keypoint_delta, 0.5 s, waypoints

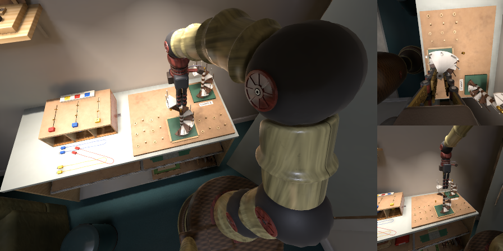R -34 598 479, -1 100 0, -22 0 97, 17. Camera 876, 0 86 50, 100 0 0

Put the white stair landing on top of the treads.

R500513501495500517503500484
